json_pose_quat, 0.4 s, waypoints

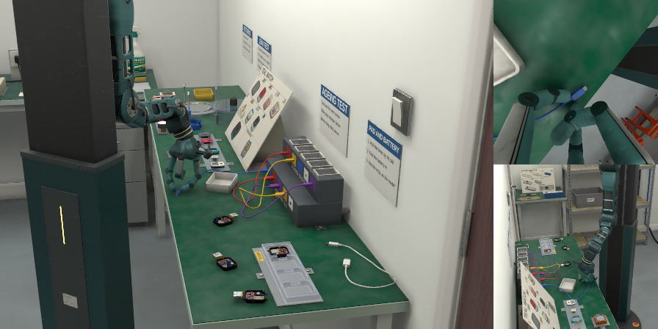R 288 -28 18, -34 2 -94, -71 65 28, 22, tips 0 -18 147, -18 -11 98, -16 9 153. Base. Camera -1230 -1051 775, 83 43 -35, 46 -89 1
{"arm": {"position": [0.288, -0.028, 0.018], "rotation": [0.153, 0.413, -0.894, -0.084], "gripper": 0.022, "thumb": [0.000, -0.018, 0.147], "index": [-0.018, -0.011, 0.098], "middle": [-0.016, 0.009, 0.153]}, "base": [0.000, 0.000, 0.000]}

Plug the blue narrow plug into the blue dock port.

{"arm": {"position": [0.289, -0.027, 0.010], "rotation": [0.151, 0.412, -0.894, -0.084], "gripper": 0.023, "thumb": [0.000, -0.019, 0.146], "index": [-0.019, -0.011, 0.099]}, "base": [-0.001, 0.000, 0.000]}
